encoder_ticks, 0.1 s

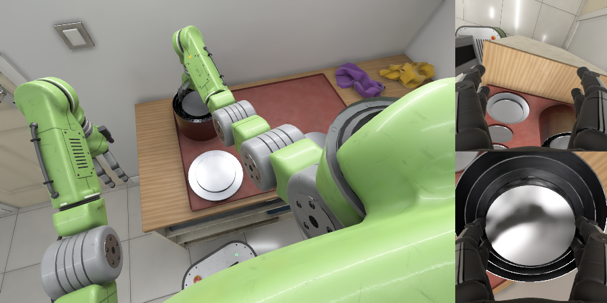R joints 3 50 1 53 133 131 96, 670 -231 135, 0 1 -100, 84 55 0, 125, tips 19 -72 147, 18 69 147, -18 69 147, -18 -71 147. L joints -10 -7 83 42 107 163 -63, 515 121 219, 0 0 -100, 100 0 0, 126, tips 18 74 147, 18 -74 147, -18 -74 147, -18 74 147. Torso joints 799. Base. Head -30 60. Camera 93 -34 778, 43 -25 -87, -50 -87 0
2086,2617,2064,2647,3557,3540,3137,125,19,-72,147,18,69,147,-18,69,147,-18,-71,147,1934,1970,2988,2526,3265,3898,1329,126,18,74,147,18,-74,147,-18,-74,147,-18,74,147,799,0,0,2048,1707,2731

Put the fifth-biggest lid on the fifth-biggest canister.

2086,2616,2065,2648,3556,3541,3136,110,18,-66,149,18,59,150,-18,59,150,-18,-61,150,1934,1970,2988,2526,3265,3898,1329,126,18,74,147,18,-74,147,-18,-74,147,-18,74,147,799,0,0,2048,1707,2731
